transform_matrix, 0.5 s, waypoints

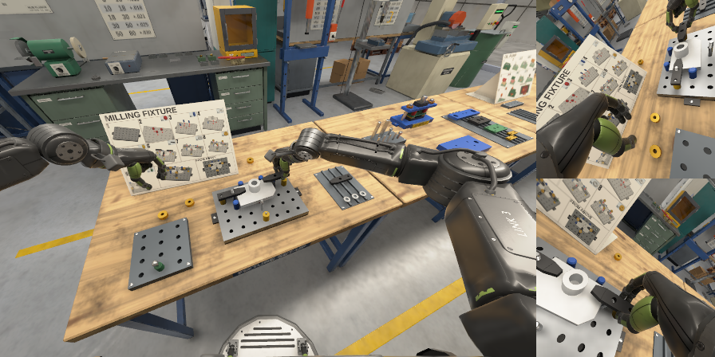R 582 -56 93, -1 3 -100, 93 36 0, 20, tips 15 30 124, 23 65 125, 7 65 125, -10 43 56, -22 42 51. L 490 335 161, -1 0 -100, -91 42 0, 29, tips 15 -25 124, 23 -69 125, 6 -69 126, -10 -40 66, -21 -39 60. Base. Head -1 46. Camera 105 0 566, 69 -1 -72, -2 -100 0
right matrix: -0.355 0.935 -0.011 0.582 0.934 0.355 0.033 -0.056 0.035 0.001 -0.999 0.093; gripper: 0.020; thumb: 0.015 0.030 0.124; index: 0.023 0.065 0.125; middle: 0.007 0.065 0.125; ring: -0.010 0.043 0.056; little: -0.022 0.042 0.051
left matrix: -0.418 -0.909 -0.007 0.490 -0.909 0.418 -0.003 0.335 0.006 0.005 -1.000 0.161; gripper: 0.029; thumb: 0.015 -0.025 0.124; index: 0.023 -0.069 0.125; middle: 0.006 -0.069 0.126; ring: -0.010 -0.040 0.066; little: -0.021 -0.039 0.060
base: 0.000 0.000 0.000
head: -0.018 0.804

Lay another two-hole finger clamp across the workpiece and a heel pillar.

right matrix: -0.355 0.935 -0.011 0.582 0.934 0.355 0.034 -0.055 0.036 0.002 -0.999 0.086; gripper: 0.005; thumb: 0.017 0.053 0.116; index: 0.022 0.054 0.121; middle: 0.005 0.053 0.120; ring: -0.011 0.043 0.056
left matrix: -0.417 -0.909 -0.006 0.490 -0.909 0.417 -0.002 0.335 0.004 0.005 -1.000 0.161; middle: 0.006 -0.069 0.125
